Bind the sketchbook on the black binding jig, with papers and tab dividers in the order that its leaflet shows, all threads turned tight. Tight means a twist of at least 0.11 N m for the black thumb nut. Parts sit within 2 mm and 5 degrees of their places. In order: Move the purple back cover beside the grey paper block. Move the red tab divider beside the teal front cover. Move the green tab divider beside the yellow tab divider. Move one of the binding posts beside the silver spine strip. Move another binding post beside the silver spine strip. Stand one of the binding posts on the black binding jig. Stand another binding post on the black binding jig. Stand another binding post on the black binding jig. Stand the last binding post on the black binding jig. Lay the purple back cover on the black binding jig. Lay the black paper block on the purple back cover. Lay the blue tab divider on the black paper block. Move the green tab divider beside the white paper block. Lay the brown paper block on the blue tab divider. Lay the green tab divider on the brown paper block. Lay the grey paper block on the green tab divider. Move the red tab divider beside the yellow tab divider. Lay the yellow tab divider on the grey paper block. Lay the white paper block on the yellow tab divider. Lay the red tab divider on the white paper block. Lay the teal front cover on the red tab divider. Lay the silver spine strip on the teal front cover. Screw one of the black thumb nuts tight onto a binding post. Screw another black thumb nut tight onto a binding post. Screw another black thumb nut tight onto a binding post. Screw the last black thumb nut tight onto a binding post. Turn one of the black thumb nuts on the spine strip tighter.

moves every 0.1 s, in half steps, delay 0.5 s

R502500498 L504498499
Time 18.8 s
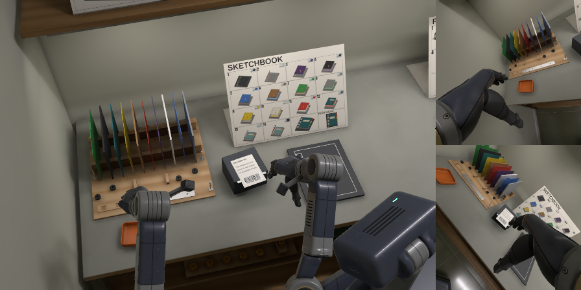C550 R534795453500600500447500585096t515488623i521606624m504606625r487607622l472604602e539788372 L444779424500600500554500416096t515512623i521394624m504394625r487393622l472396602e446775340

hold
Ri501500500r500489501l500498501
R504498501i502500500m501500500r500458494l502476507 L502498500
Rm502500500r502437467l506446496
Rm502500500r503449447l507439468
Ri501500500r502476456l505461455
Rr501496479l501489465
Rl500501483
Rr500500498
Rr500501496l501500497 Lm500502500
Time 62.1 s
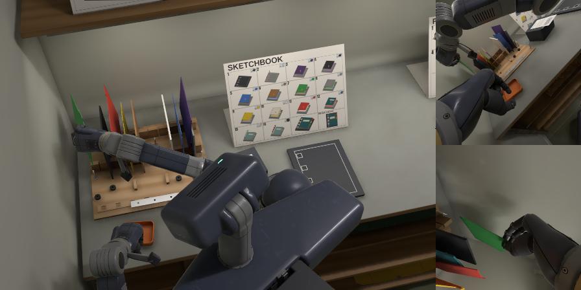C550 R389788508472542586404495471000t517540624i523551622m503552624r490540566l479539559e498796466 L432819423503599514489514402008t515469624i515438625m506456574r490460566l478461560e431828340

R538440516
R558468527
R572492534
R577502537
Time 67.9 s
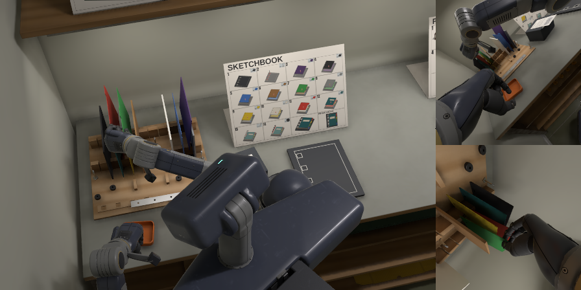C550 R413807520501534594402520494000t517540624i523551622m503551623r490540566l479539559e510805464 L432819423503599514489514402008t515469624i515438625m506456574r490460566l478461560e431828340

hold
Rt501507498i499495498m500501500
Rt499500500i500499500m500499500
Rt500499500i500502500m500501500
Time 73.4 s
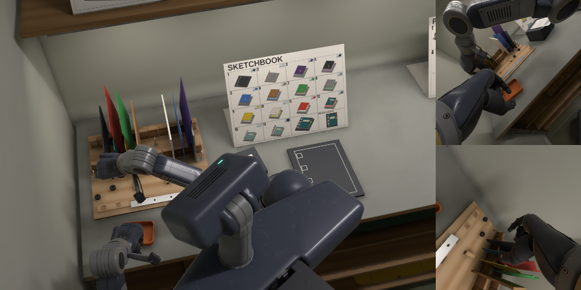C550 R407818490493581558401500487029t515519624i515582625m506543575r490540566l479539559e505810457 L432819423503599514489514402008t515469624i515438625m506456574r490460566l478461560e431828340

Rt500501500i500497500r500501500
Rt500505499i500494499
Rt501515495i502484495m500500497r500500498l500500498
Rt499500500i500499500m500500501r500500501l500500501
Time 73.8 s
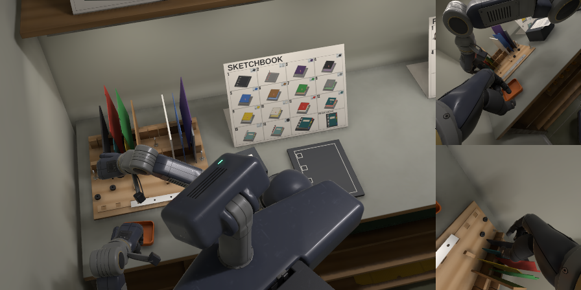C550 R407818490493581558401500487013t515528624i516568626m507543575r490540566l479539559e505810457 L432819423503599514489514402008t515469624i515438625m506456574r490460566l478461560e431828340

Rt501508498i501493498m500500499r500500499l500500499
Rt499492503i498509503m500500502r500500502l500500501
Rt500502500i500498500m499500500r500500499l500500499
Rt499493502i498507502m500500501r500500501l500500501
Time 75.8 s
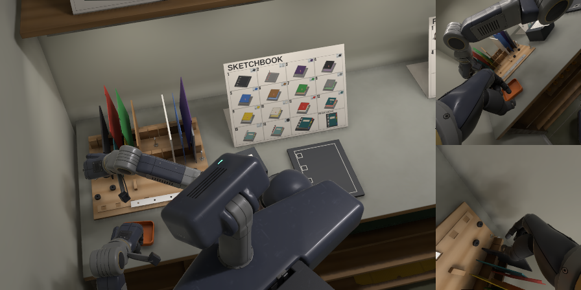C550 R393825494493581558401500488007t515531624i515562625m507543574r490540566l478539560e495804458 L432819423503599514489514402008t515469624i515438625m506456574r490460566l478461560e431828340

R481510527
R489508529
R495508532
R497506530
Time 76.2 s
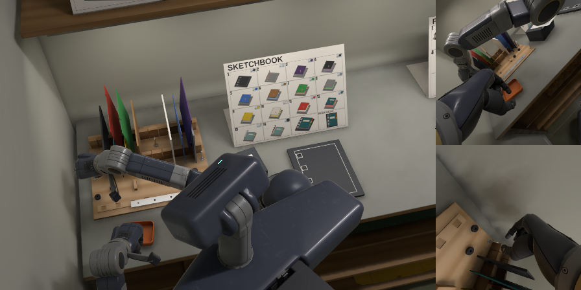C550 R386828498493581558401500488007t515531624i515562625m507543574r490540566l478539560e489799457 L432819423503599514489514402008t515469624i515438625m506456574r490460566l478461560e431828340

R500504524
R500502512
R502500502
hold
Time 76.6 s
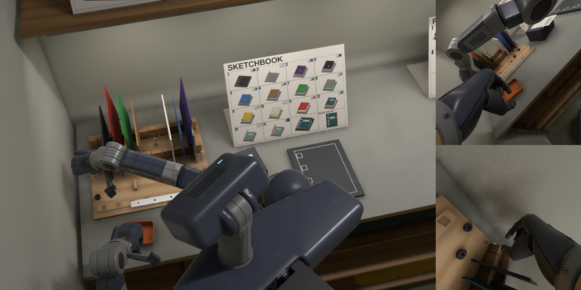C550 R383830504493581558401500488007t515531624i515562625m507543574r490540566l478539560e486795458 L432819423503599514489514402008t515469624i515438625m506456574r490460566l478461560e431828340

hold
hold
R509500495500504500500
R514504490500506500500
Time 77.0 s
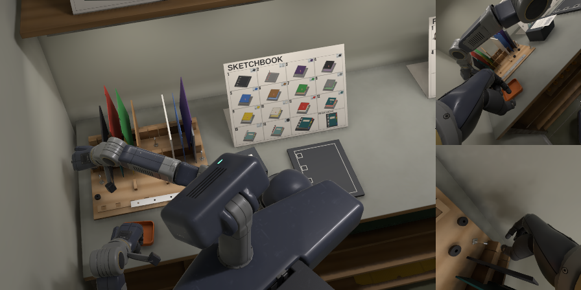C550 R382831508493581558401500487007t515531624i515562625m507543574r490540566l478539560e484793458 L432819423503599514489514402008t515469624i515438625m506456574r490460566l478461560e431828340

R519506485500508500500e516514503
R523506483500512500500
R523506485500510500500
R516504488500508500500
R509502493
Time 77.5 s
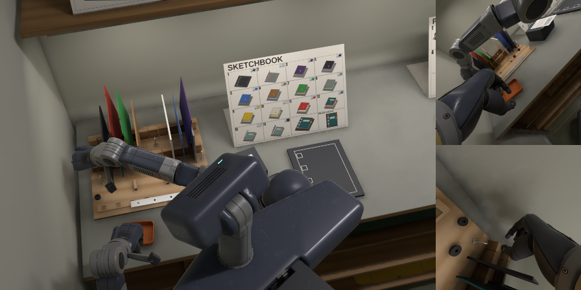C550 R383832507494581558401500489007t515531624i515562625m507543574r490540566l478539560e486795458 L432819423503599514489514402008t515469624i515438625m506456574r490460566l478461560e431828340

R505498497
hold
hold
hold
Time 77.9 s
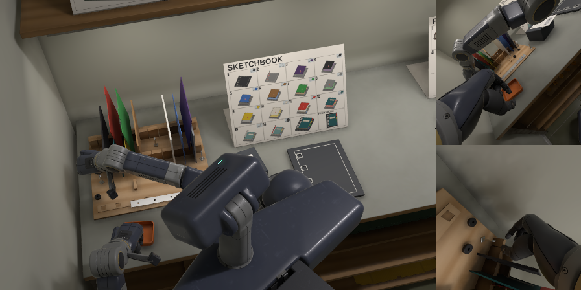C550 R388833504498581559400500496007t515531624i515562625m507543574r490540566l478539560e489799458 L432819423503599514489514402008t515469624i515438625m506456574r490460566l478461560e431828340

R502510498
R503524496
R503534496
R501534496
R500532498
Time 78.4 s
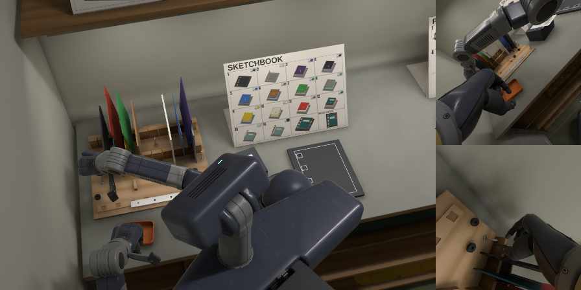C550 R388833504499581559400500498007t515531624i515562625m507543574r490540566l478539560e490799458 L432819423503599514489514402008t515469624i515438625m506456574r490460566l478461560e431828340

R502526498
R502514498
R502502498
hold
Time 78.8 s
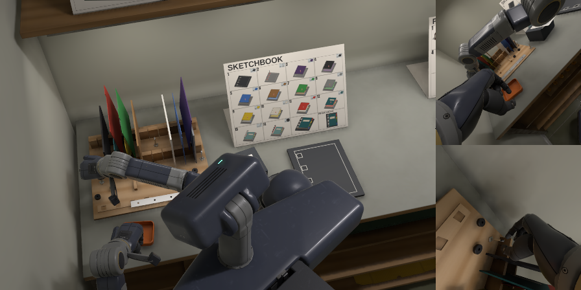C550 R388840503499581559400500498007t515531624i515562625m507543574r490540566l478539560e490801456 L432819423503599514489514402008t515469624i515438625m506456574r490460566l478461560e431828340

hold
Rt500504500i500497500
Rt500505500i500496500
Rt500505500i500496500
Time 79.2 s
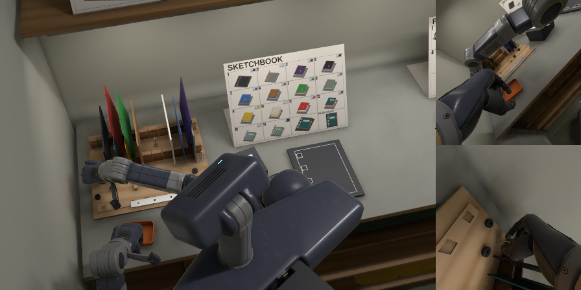C550 R388844503499581559400500498007t515531624i515562625m507543574r490540566l478539560e490802455 L432819423503599514489514402008t515469624i515438625m506456574r490460566l478461560e431828340

Rt500502500i500498500
Rt501506498i501494498m500500499r500500498l501500499
Rt500501500i500499500m499500500r499500500l501500500
Rt501504499i501496499m500500499r500500499l500500499
Rt501506498i501495498m500500497r500500497l500500497
Rt501505498i501495498
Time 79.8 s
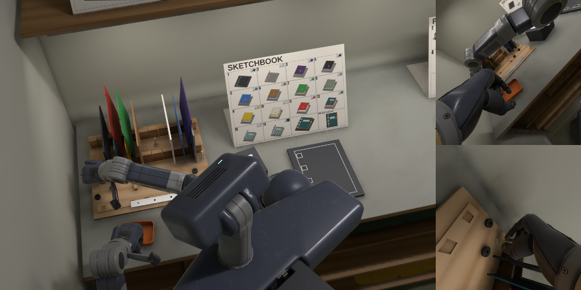C550 R388844503499581559400500498001t515536624i516559625m507543574r490540566l478539560e490802455 L432819423503599514489514402008t515469624i515438625m506456574r490460566l478461560e431828340

Rm500500497r500500497
Ri500498500m500500497r500500497l501501498
Rt500502500m500500497l501501498
Rm500500497r500500497l501501498
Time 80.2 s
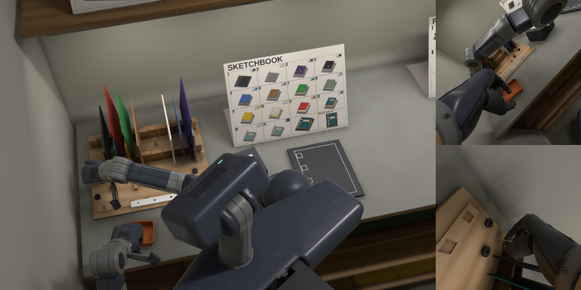C550 R388844503499581559400500498000t515539624i516555625m506543573r490540565l479539559e490802455 L432819423503599514489514402008t515469624i515438625m506456574r490460566l478461560e431828340

Rt499496501i499504501m500500506r500500505l500499504
Rt499498502i499502502r500500506l500499505
Rt500501501i500499501
Rt500503501
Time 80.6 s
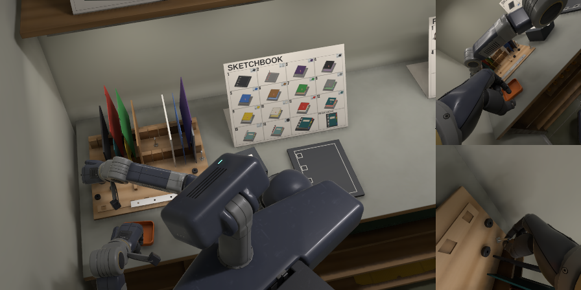C550 R388844503499581559400500498000t516541622i517552624m507544569r490540561l479540555e490802455 L432819423503599514489514402008t515469624i515438625m506456574r490460566l478461560e431828340

Rt500502500i500497500
Rt500505498i501494498m500500499r500500499
Rt500505498i501493498m500500498l500500499
Rt500501499i500499499m500500499
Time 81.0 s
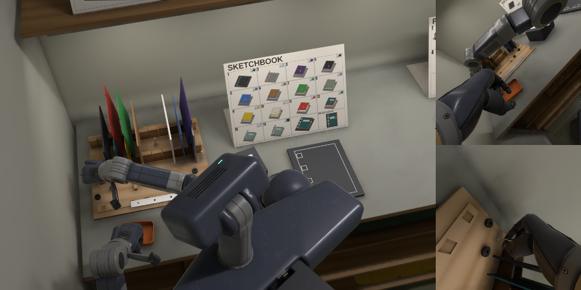C550 R388844503499581559400500498000t515539624i516555626m507543574r490540565l479539559e490802455 L432819423503599514489514402008t515469624i515438625m506456574r490460566l478461560e431828340

Rt500494500i499507500r500500501l500499500
Rt500490500i499511500m500500501l500500501
hold
hold
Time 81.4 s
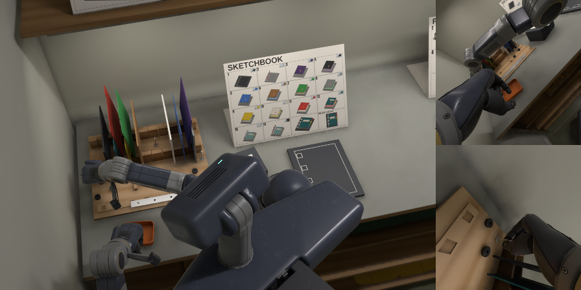C550 R388844503499581559400500498000t515541624i517552625m507544574r490540565l479539559e490802455 L432819423503599514489514402008t515469624i515438625m506456574r490460566l478461560e431828340

hold
hold
hold
hold
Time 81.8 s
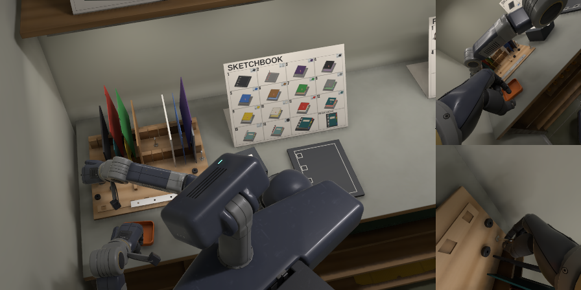C550 R388844503499581559400500498002t515535624i516559625m507544574r490540566l479539559e490802455 L432819423503599514489514402008t515469624i515438625m506456574r490460566l478461560e431828340

R501498496
R501498492
R502498490
R502498490
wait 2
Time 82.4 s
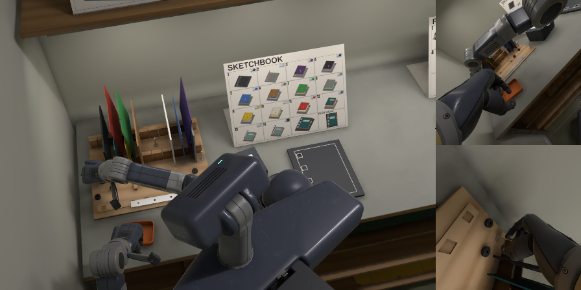C550 R388844503499581559400500498007t515531624i516562625m507544574r490540566l479539560e490802455 L432819423503599514489514402008t515469624i515438625m506456574r490460566l478461560e431828340

hold
hold
hold
Rt500504500i500495500
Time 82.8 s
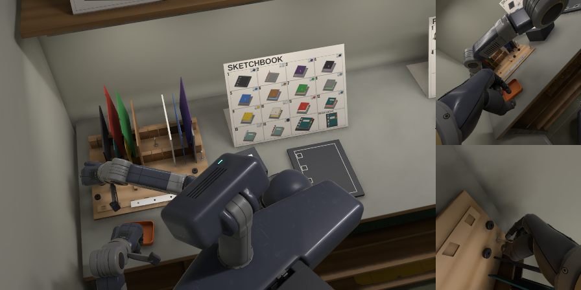C550 R388844502499581559400500498007t515531624i516562625m507544574r490540566l479539560e490802455 L432819423503599514489514402008t515469624i515438625m506456574r490460566l478461560e431828340

hold
Rt500504500i500495500
Rt500499500i500499500
Rt501504499i501495498m500500499r500500499l500500499
Rt500502500i500499500m499500500r499500500l501500500
Rt500502500i500497500
Rt500504499i501495499m500500498r500500498l500500498
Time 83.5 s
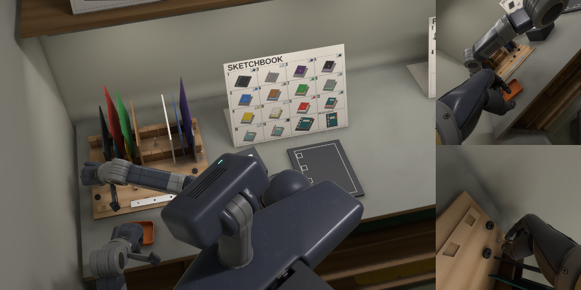C550 R388844502499581559400500498001t515535624i516558625m507544574r490540566l479539560e490802455 L432819423503599514489514402008t515469624i515438625m506456574r490460566l478461560e431828340

Rt501508497i502490496m500500497r500500497l500500497
Ri501492497
Ri501494498m500500497r500500497l501501497
Ri501493498m500500497r500500497
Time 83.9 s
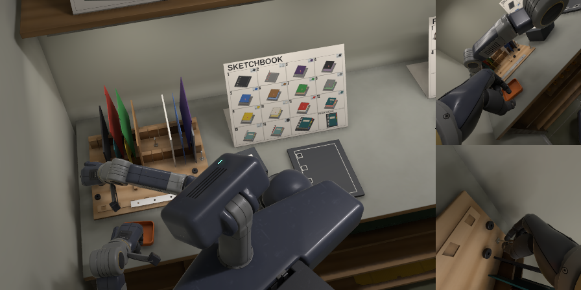C550 R388844502499581559400500498000t515537624i516556625m506544574r490540566l479539559e490802455 L432819423503599514489514402008t515469624i515438625m506456574r490460566l478461560e431828340

Rm500500497l501501498
Rm500500497r500500497l500500498
Rm500500497l500500498
R502492498
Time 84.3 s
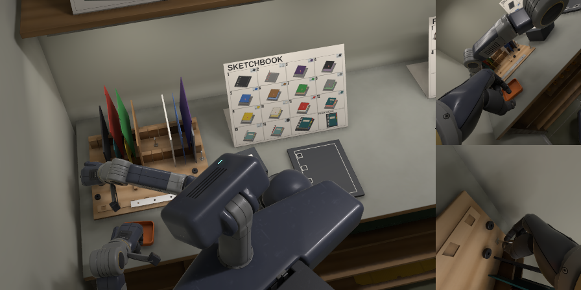C550 R388844502499581559400500498000t516538623i516553625m506544571r490540563l479539556e490802455 L432819423503599514489514402008t515469624i515438625m506456574r490460566l478461560e431828340

R502478498m500500497r500501498l500501498
R507464491
R518456478
R534462465500504500500t501508498m500501498r500501499l500501499
R554476456500508500500
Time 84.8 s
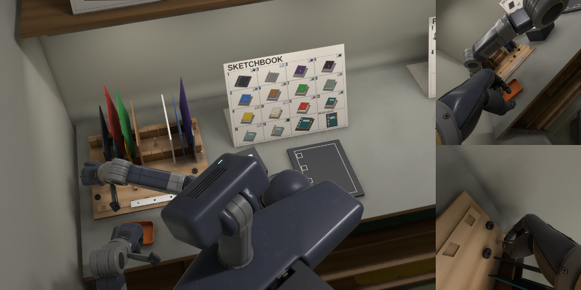C550 R388844502499581559400500498000t515538623i517553625m506544566r490540559l479540553e490802455 L432819423503599514489514402008t515469624i515438625m506456574r490460566l478461560e431828340

R572490467500518500500
R580498490500528500500r499501499
R584502509500536498500
R585502515500538498500
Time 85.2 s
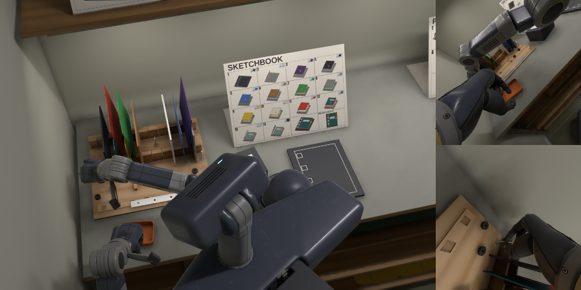C550 R390836498499581559400500498000t515538623i517553625m506544564r490541557l478541552e493804455 L432819423503599514489514402008t515469624i515438625m506456574r490460566l478461560e431828340

R586502518500538498500
R586502518500538500500
R573510514500532500500
R551524510500524498500
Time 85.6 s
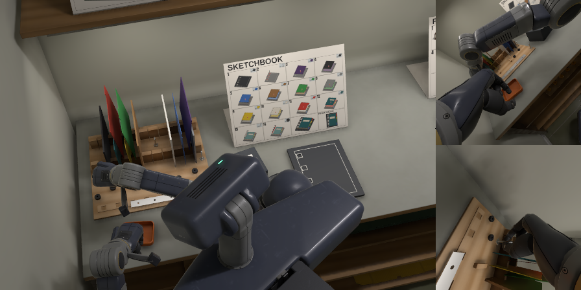C550 R406834494507581558401499513000t515538624i517553625m506545563r490542556l478542551e503813452 L432819423503599514489514402008t515469624i515438625m506456574r490460566l478461560e431828340

R529532507500514498500
R512534502
R504528499e506502499
R500518498
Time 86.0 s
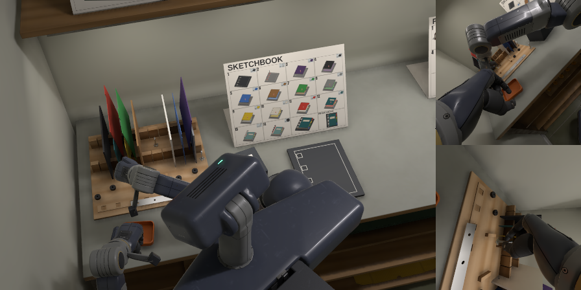C550 R425835497523581554408499540000t515538624i517553625m506545563r489542556l478542551e510819447 L432819423503599514489514402008t515469624i515438625m506456574r490460566l478461560e431828340

R502510500
hold
hold
R500498498
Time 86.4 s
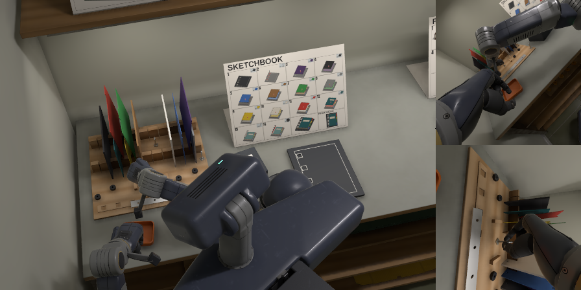C550 R430842498528581552412500548000t515538624i517553625m506545563r489542556l478542551e513821445 L432819423503599514489514402008t515469624i515438625m506456574r490460566l478461560e431828340

hold
hold
Rt501506498i501494498
Rt500502499i500498499
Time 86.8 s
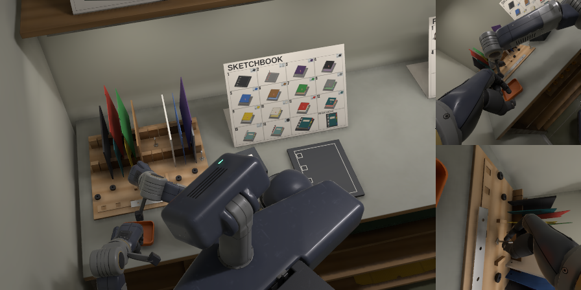C550 R431844498528581552412500548000t515538624i517553625m506545563r489542556l478542551e513821445 L432819423503599514489514402008t515469624i515438625m506456574r490460566l478461560e431828340

Rt500499500i500501500
Rt500498500i500502500
Rt500497500i500503500
Rt500496500i499504500
Rt500495500i499507500m500499505r500500503l501498503
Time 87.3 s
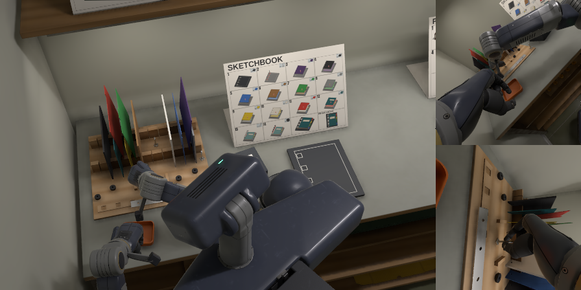C550 R430844498528581552412500548000t515538624i517553625m506545563r489542556l478542551e513821445 L432819423503599514489514402008t515469624i515438625m506456574r490460566l478461560e431828340

Rt500497500m500499504r500499504l500499503
Rm500499507r501498507l501498505
Rt500500501m500501504r500500504l500499503
Rm500501504r500500504l500500502
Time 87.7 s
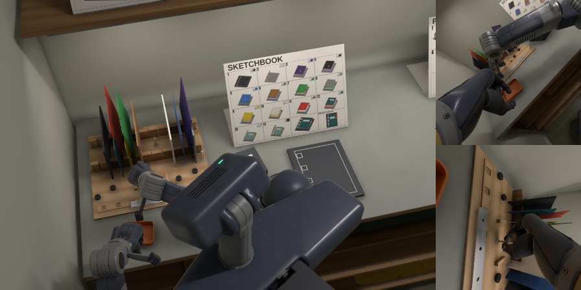C550 R430844498528581552412500548001t515535624i516556625m506545563r489542556l478542551e513821445 L432819423503599514489514402008t515469624i515438625m506456574r490460566l478461560e431828340

Rm500500502r500500502l500500502
Rm500500502r500500502
Rm500500502r500500502
Rt500499500m500500502l501500502
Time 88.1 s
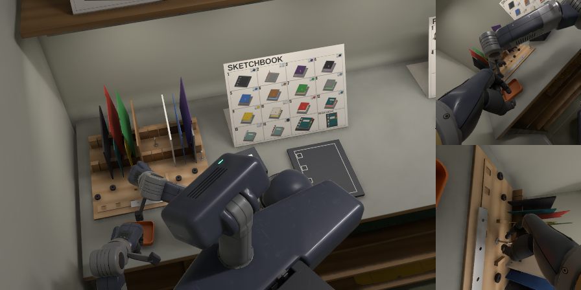C550 R430844498528581552412500548007t515531624i516562625m506544569r490541562l478540555e513821445 L432819423503599514489514402008t515469624i515438625m506456574r490460566l478461560e431828340

R502496498r500499501
R502484498
R502468500m500499501l500499501
R501448504497504504500
R505430509493510505500
R508420515488518510500
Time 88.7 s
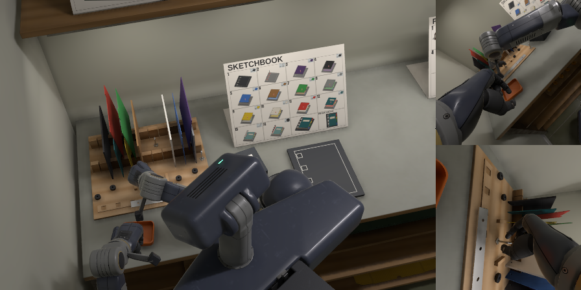C550 R430843498528581552412500548007t515531625i516562625m506544573r490541566l479540559e513821445 L432819423503599514489514402008t515469624i515438625m506456574r490460566l478461560e431828340

R510418524483524516500
R514418528481526517500
R513418530481526515500
R512428536481526515500
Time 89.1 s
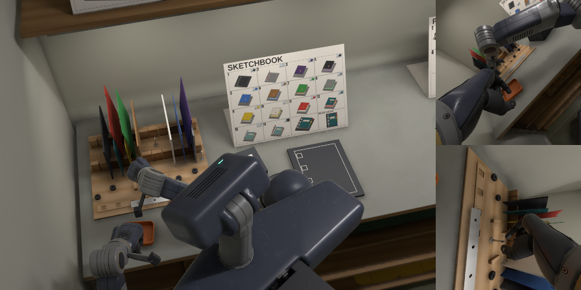C550 R431835499528582550413499550008t515530625i516562625m506543574r490540566l478539560e510818448 L432819423503599514489514402008t515469624i515438625m506456574r490460566l478461560e431828340

R511444548481526515500
R508474566483524516500
R505500582486522514500
R504514588488518512500
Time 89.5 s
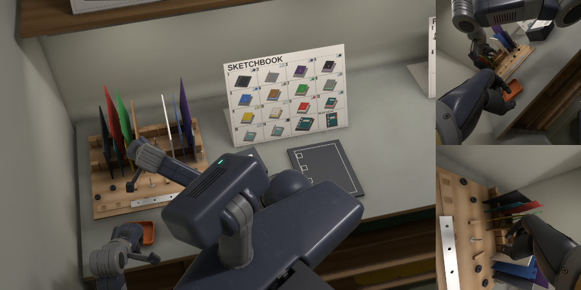C550 R433817504525590534424497564007t515530625i516562625m506543574r490540566l478539560e503811455 L432819423503599514489514402008t515469624i515438625m506456574r490460566l478461560e431828340

R498518587492514511500
R493518582497508506500
R490518575500504502500
R491526559
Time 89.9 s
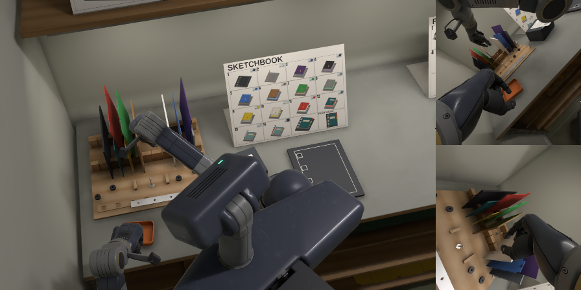C550 R434809516519597517437499578007t515530625i516562625m506543574r490540566l478539560e499802461 L432819423503599514489514402008t515469624i515438625m506456574r490460566l478461560e431828340

R493534541
R497536520
R499532504
R500518498
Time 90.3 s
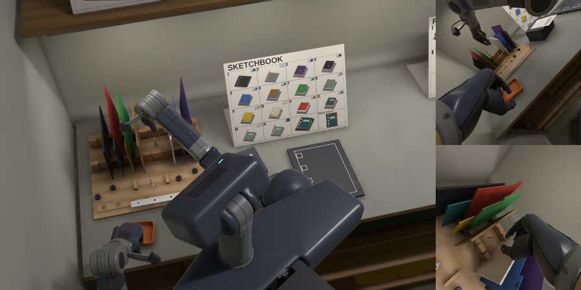C550 R433813534515598509445501583007t515530625i516562625m506543574r490540566l478539560e496794466 L432819424503599514489514402008t515469624i515438625m506456574r490460566l478461560e431828340

R500506498
hold
hold
hold
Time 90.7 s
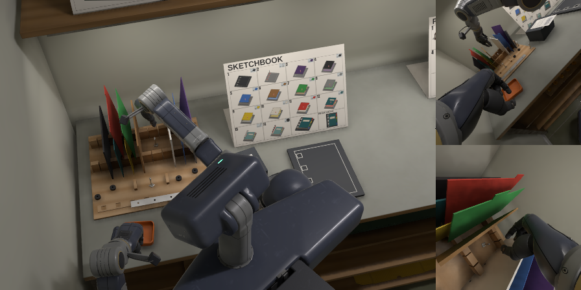C550 R432820542515598509445501584007t515530625i516562625m506543574r490540566l478539560e495793467 L432819424503599514489514402008t515469624i515438625m506456574r490460566l478461560e431828340

hold
hold
hold
R501496496
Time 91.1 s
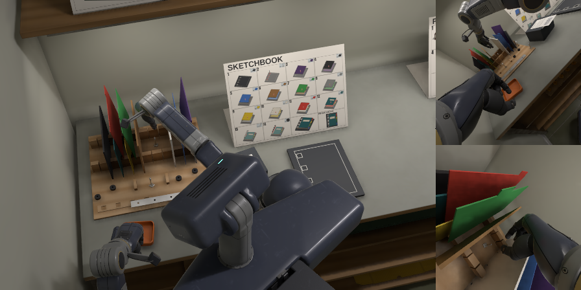C550 R432822542515598510445500583007t515530625i516562625m506543574r490540566l478539560e496793467 L432819424503599514489514402008t515469624i515438625m506456574r490460566l478461560e431828340

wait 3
R502510498
R502520498
R504530499
R502536498
R502540498
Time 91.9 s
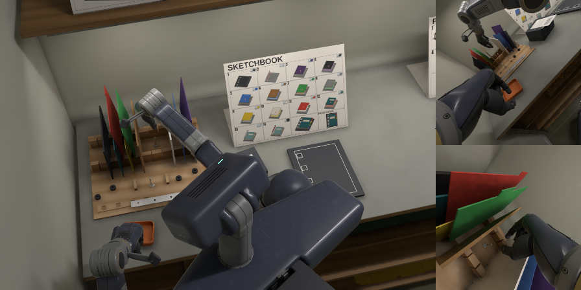C550 R432822542515598510445500583007t515530625i516562625m506543574r490540566l478539560e496793466 L432819424503599514489514402008t515469624i515438625m506456574r490460566l478461560e431828340

R502538498
R503532496
R503524496
R502512498
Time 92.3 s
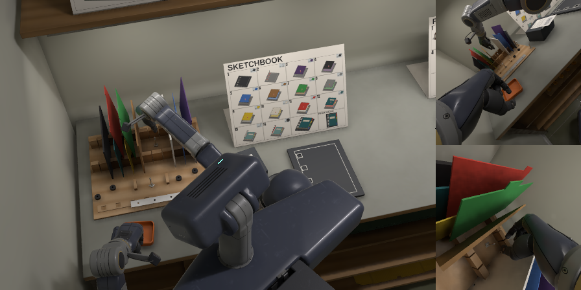C550 R432828542515598510445500584007t515530625i516562625m506543574r490540566l478539560e496795465 L432819424503599514489514402008t515469624i515438625m506456574r490460566l478461560e431828340

hold
hold
hold
hold
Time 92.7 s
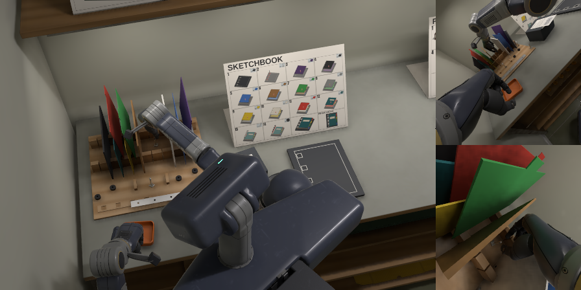C550 R432836542515598510445500583007t515530625i516562625m506543574r490540566l478539560e497798464 L432819424503599514489514402008t515469624i515438625m506456574r490460566l478461560e431828340

R500508498
R498520498
R498524498
R500522498
R502514498
hold
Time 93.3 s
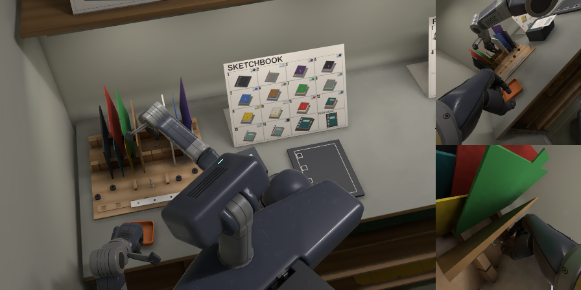C550 R432836542515598510445500583007t515530625i516562625m506543574r490540566l478539560e497798464 L432819424503599514489514402008t515469624i515438625m506456574r490460566l478461560e431828340

hold
Rt500505500i500497501
Rt500506500
Rt500506500i500495500
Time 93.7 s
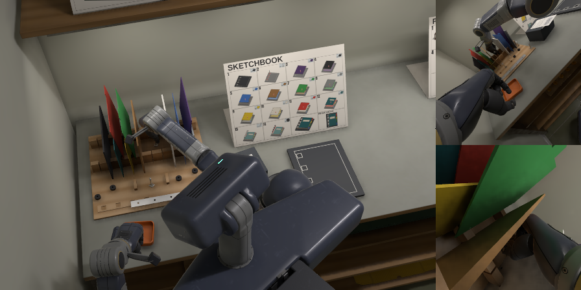C550 R432842542515598510445500584007t515530625i516562625m506543574r490540566l478539560e497799463 L432819424503599514489514402008t515469624i515438625m506456574r490460566l478461560e431828340

Rt500504499i500495499
Rt500508497i501491497m500500498r500500498l501501498
Rt500501500i500499500m500500501r500500501l501500500
Rt500499500m500500501r500500501
Rt501503499i501496499m499500500r500501500l500500499
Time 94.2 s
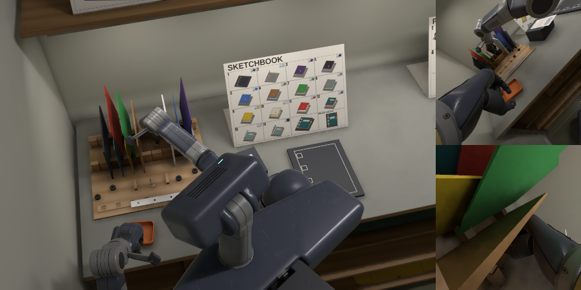C550 R432842542515598510445500583002t515535625i516560626m506543574r490540566l478539560e497799463 L432819424503599514489514402008t515469624i515438625m506456574r490460566l478461560e431828340

Rt501508497i502491497m500500497r500500497l500500497
hold
Rt501508498i501492497m500500497r500500497l501500497
Rm500500497r500500497
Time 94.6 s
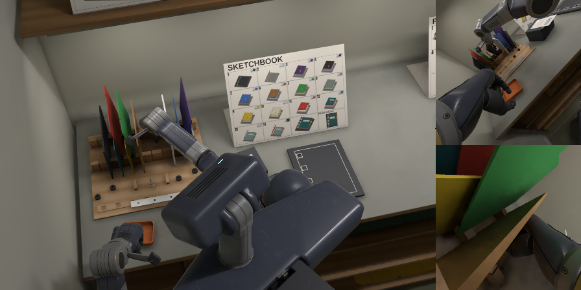C550 R432842542515598510445500583000t515538624i516556625m506543574r490540566l479539559e497799463 L432819424503599514489514402008t515469624i515438625m506456574r490460566l478461560e431828340

Rt500504499i500495499m500500497l501501498
Rt500502499i500498499m500500497r500500497l500501498
Rm500500497r500501498
hold
